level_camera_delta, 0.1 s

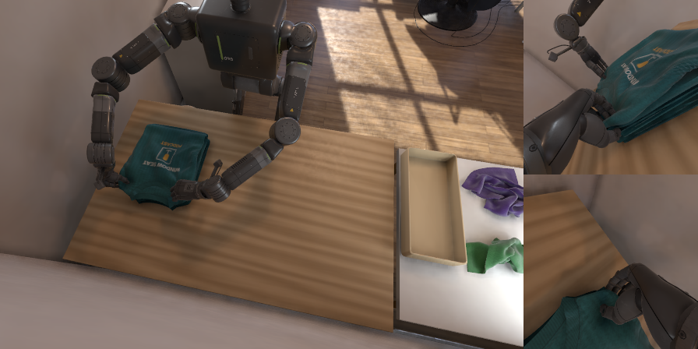R -575 994 401, 31 95 4, -94 31 -10, 27, tips 16 24 125, 21 67 125, 4 66 125, -13 67 122, -28 69 109. L -313 996 362, -31 95 6, 94 31 -17, 27, tips 15 -27 125, 21 -69 126, 4 -68 125, -13 -65 122, -28 -71 109. Base. Camera 1070, -1 92 40, 100 1 0

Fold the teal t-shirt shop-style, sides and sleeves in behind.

R503499500500500500491t499505500i500495500m500495500r500494500l500495500 L497499500500500500489t500494500i500506500m500505500r500506499l500505500 B500500500
